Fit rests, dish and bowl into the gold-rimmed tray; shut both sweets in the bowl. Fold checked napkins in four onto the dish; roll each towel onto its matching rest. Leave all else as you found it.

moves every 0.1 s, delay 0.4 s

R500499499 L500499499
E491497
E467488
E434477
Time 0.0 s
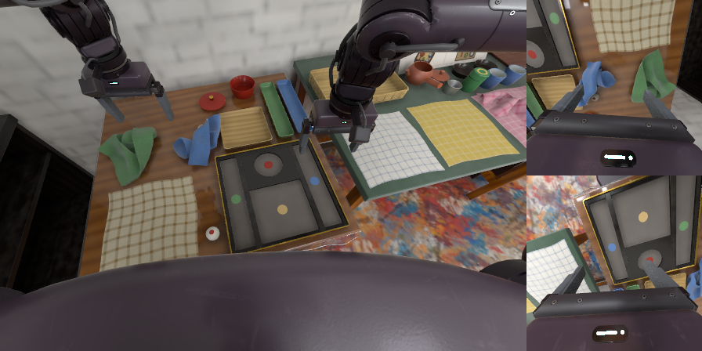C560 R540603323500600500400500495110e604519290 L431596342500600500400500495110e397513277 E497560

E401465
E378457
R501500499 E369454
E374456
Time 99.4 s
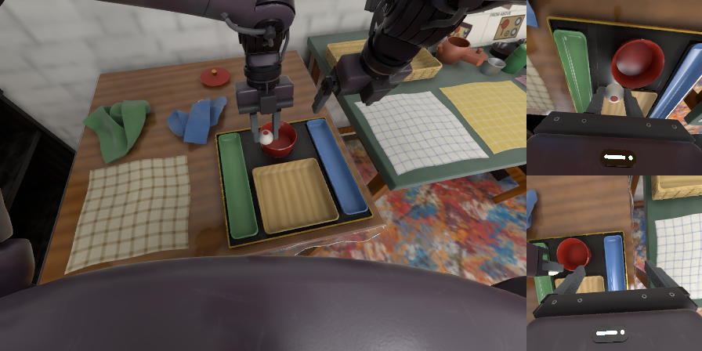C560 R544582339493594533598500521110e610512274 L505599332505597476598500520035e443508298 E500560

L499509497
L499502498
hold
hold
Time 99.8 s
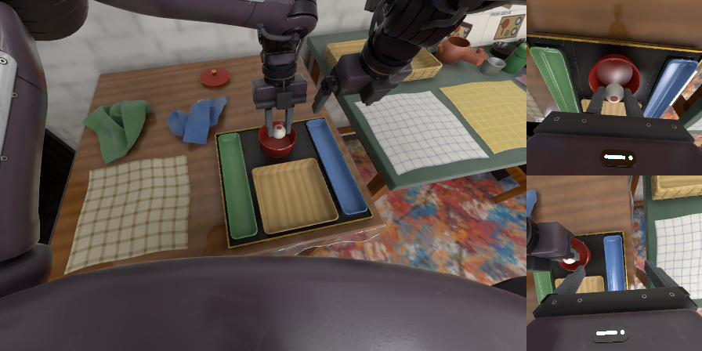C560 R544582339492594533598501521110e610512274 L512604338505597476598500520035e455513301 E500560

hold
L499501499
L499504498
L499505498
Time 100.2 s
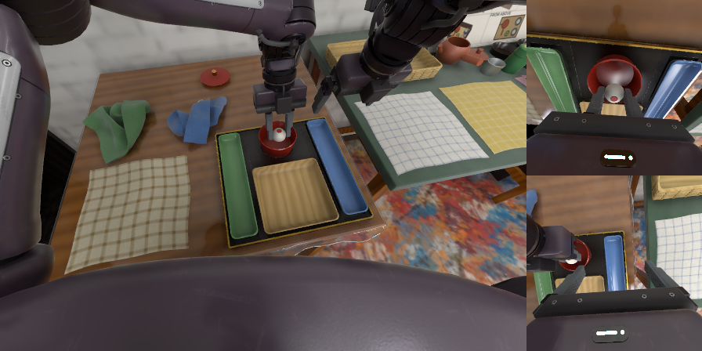C560 R544582339492594533598501521110e610512274 L512606338505597476598500520035e454514302 E500560

L500505498
L500505498
L499505497
L499504498
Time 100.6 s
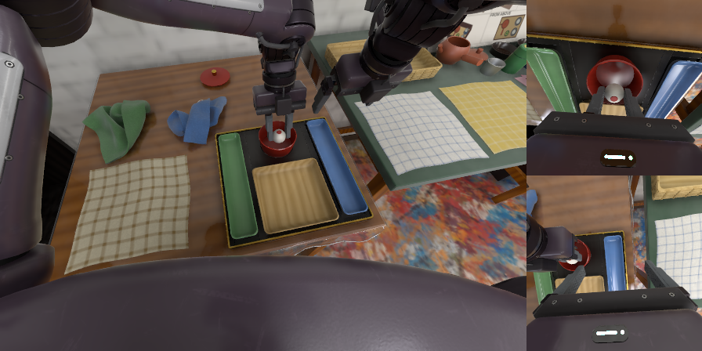C560 R544582339492594533598501521110e610512274 L512607338505597476598500520035e454515302 E500560

L499505498
L499505498
L499505498
L500505498
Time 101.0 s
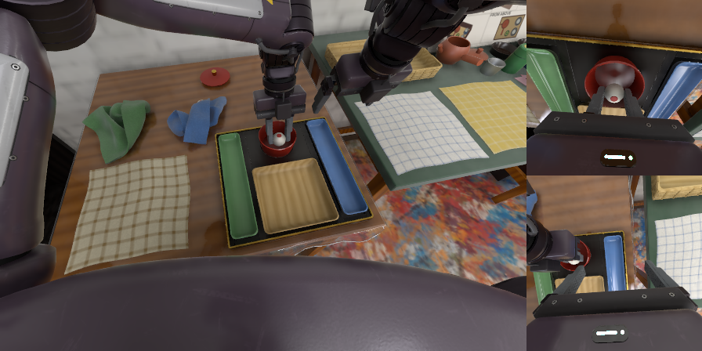C560 R544582339492594533598501521110e610512274 L512609337505597476598500521035e454516303 E500560

L500505498
L499504498501500500500
L499504498
L499505498
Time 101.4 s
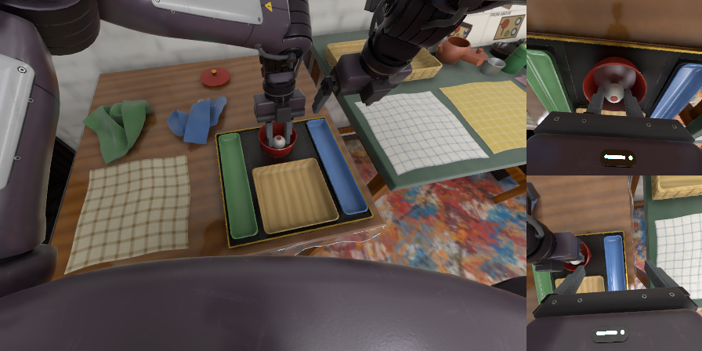C560 R544582339492594533598501521110e610512274 L512612337505597476598500521035e454517303 E500560

L499505498
hold
L500500499
hold
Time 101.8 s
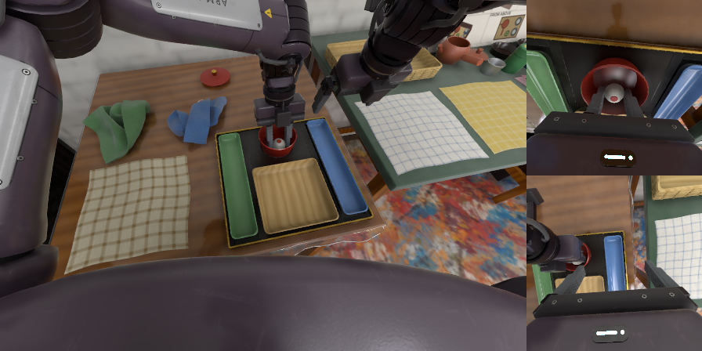C560 R544582339493594533598501521110e610512274 L512614336505597477598500521035e453518304 E500560

hold
L499499499500500500510
L499499499500500500505
hold
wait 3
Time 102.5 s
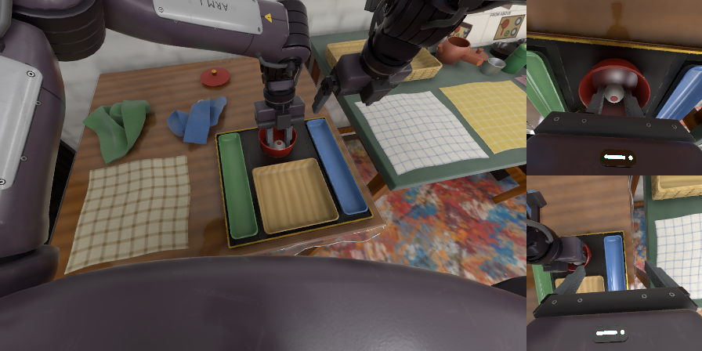C560 R544582339492594533598501521110e610512274 L512615336505597477598500521035e453519304 E500560

hold
hold
hold
hold
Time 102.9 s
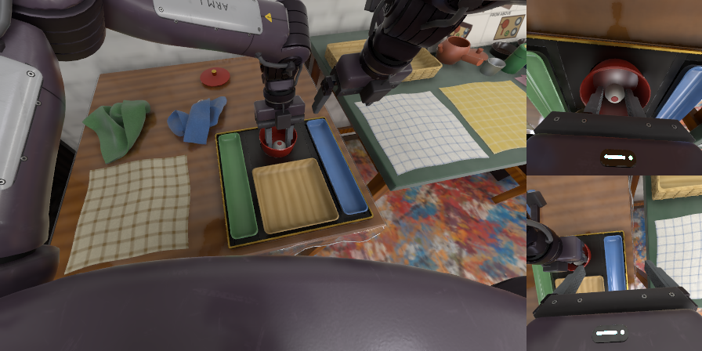C560 R544582339492594533598501521110e610512274 L512615336505597477598500521040e453519304 E500560

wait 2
L498492501
L498483503e504490495
L498474505
R499499499 L498470506
L498475505
L498483503
L498491501
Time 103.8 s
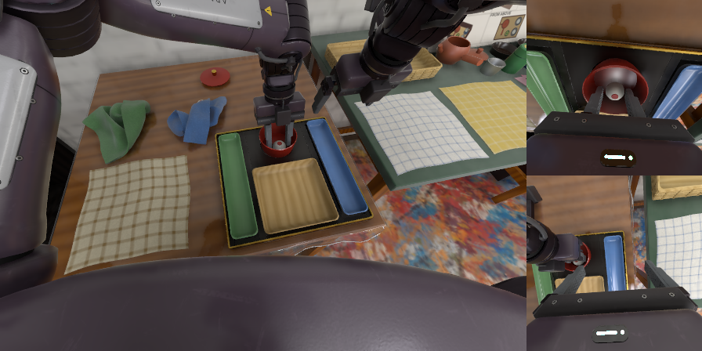C560 R544582339493594533598501521110e610512274 L512612337505597477598500521040e454517303 E500560

hold
hold
hold
L492495502502500500514
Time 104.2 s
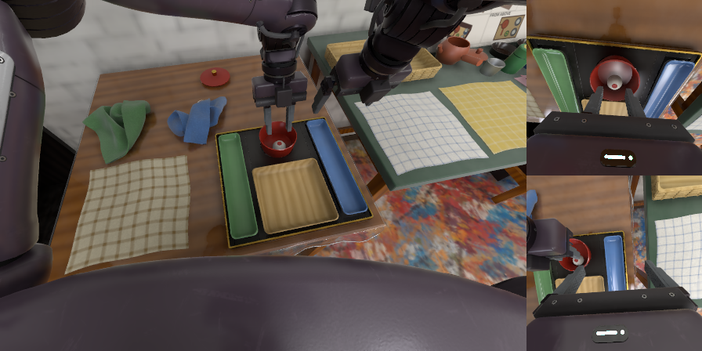C560 R544582339492594533598501521110e610512275 L511602339505597477598500521040e455512300 E500560

L483489506505500501500
L474484510507500501500
L469482513508500502500
L466484515508500502500
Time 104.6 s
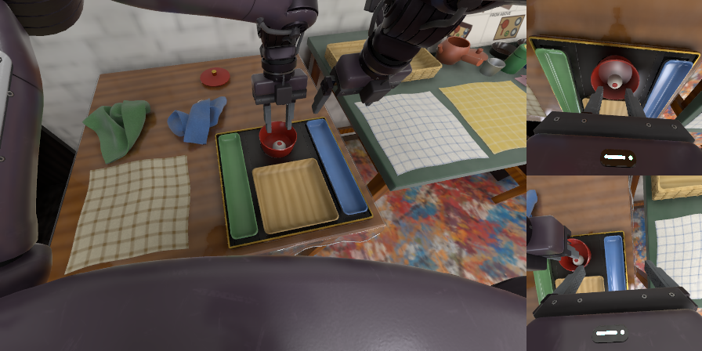C560 R544582339492594533598501521110e610512275 L511601340505597477598500520040e455512300 E500560

L466488517507500501500
L466494520505500501500
L466499522e490506503
L466501523502500501500e489512508
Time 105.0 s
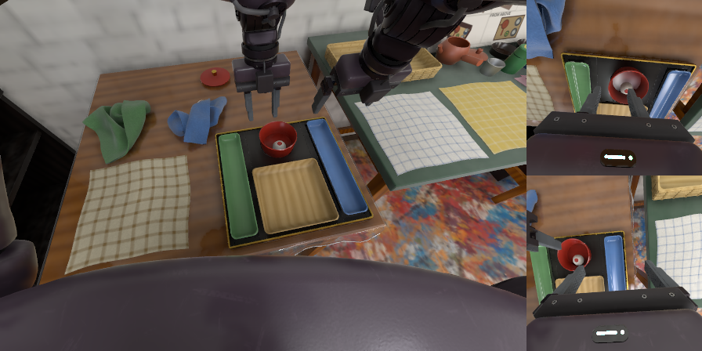C560 R544582339493594533598501521110e610512275 L500594345503599488598500520053e448506297 E500560

L466502522502500501500e490512508
L466501521502500500500e494508505
L466501522502500500500e495509505
L466501522502500501500e496511507
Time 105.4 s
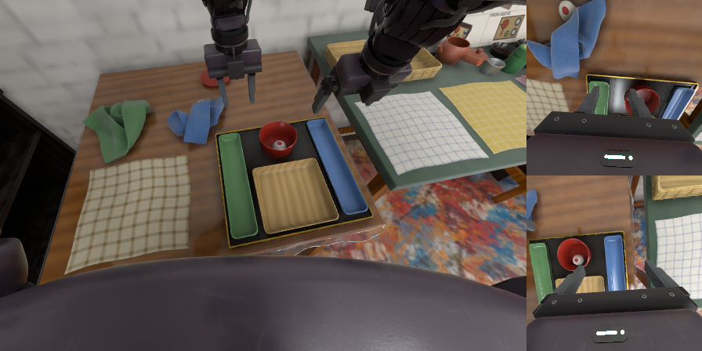C560 R544582339492594533598501521110e610512275 L485592355502600494598500521054e441504296 E500560

L466502522502500501500e498511507
L466502522502500501500
L468500521503500500500
L475500516502500500500e501513508
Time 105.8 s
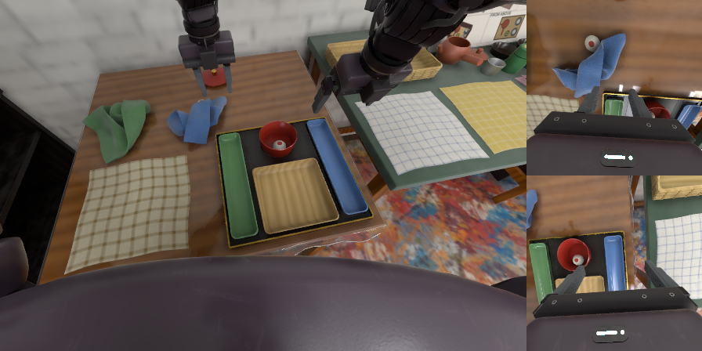C560 R544582339493594533598501521110e610512274 L470593365501600497598499521054e437508298 E500560

L482500511e503513507
L492501505
hold
L500499498
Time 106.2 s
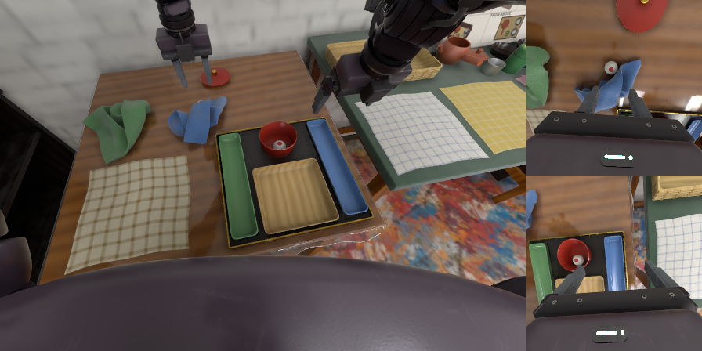C560 R544582339493594533598501521110e610512274 L456594374501600500598499520054e435512300 E500560

L499499498501500500500
L499499499
hold
L500500499500499500500
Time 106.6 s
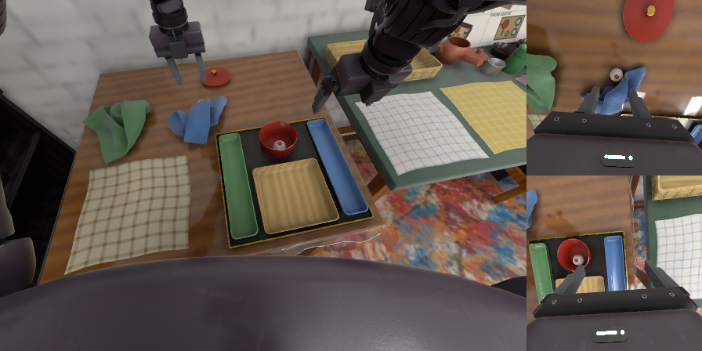C560 R544582339493594533598501521110e610512274 L453594377500600500598500521054e436515302 E500560

L500501499500496499500
L499502499499492498500
L498503499499488497500
L499504500498486497500
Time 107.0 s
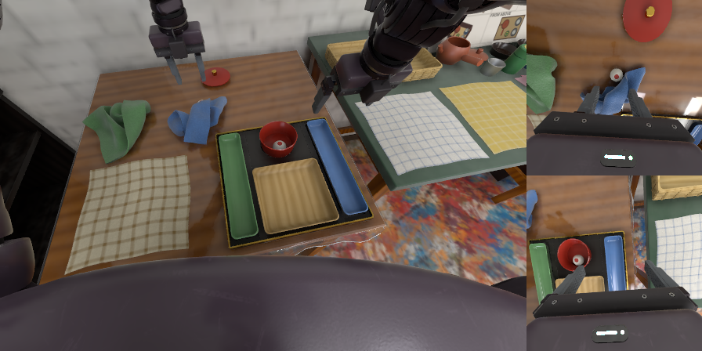C560 R544582339493594533598501521110e610512274 L453594377500600500598500521054e435514301 E500560

L498504500498485496500
L499504500498484496500
L498504500498484496500
L498504500497484497500
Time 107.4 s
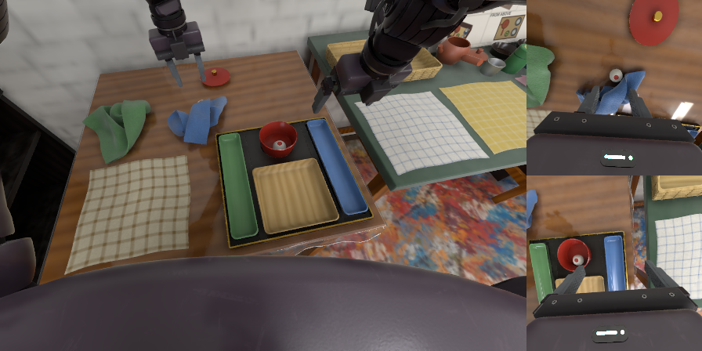C560 R544582339493594533598501521110e610512274 L453595377504600499594497534054e434516302 E500560

L498504500497484497500
L499504500497484497500
L498504499497484496500
L499504499496485496500e503507503
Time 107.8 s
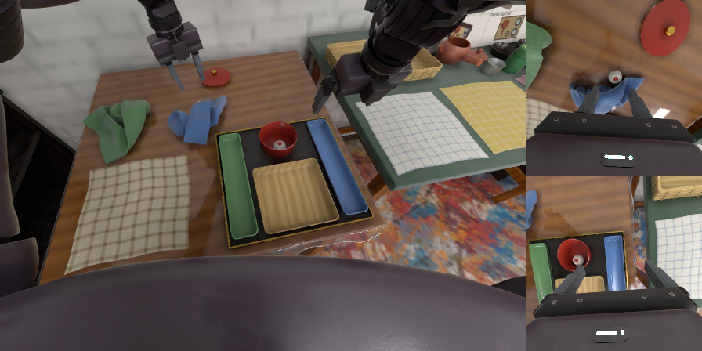C560 R544582339493594533598501521110e610512274 L452597378510599497583493556054e433520304 E500560

L499505499496485497500
L499504500496484497500
L498504500496484497500e504507503
L499505500496485497500
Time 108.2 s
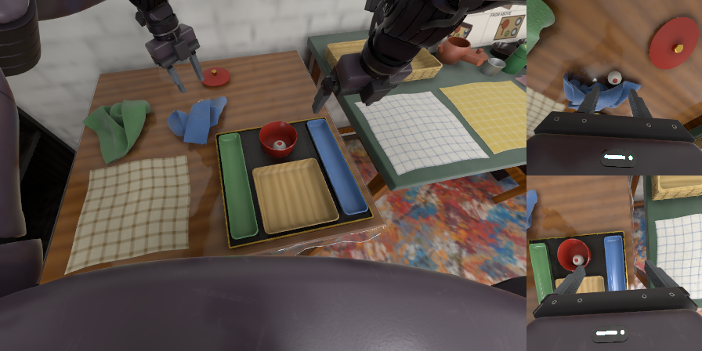C560 R544582339493594533598501521110e610512274 L451599379516599495566493575054e433524305 E500560

L500507499495485497500
L501511498495486498500e502511504
L503514498497492499500
L503515497499497499500
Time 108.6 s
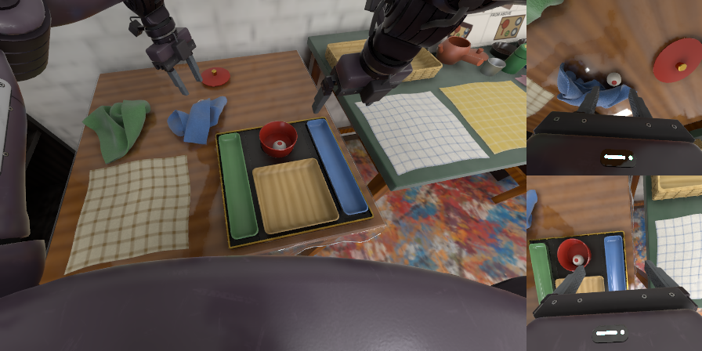C560 R544582339493594533598501521110e610512274 L451601379522597493546496589054e433526306 E500560

L502510497
hold
hold
hold
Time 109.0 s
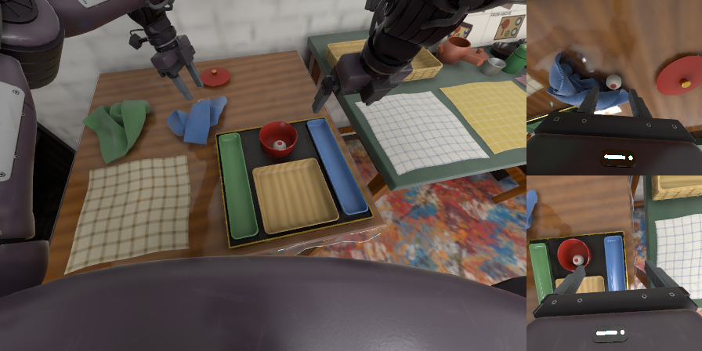C560 R544582339493594533598500521110e610512274 L452606380526596491531501595054e433530307 E500560

hold
hold
L500499497
hold
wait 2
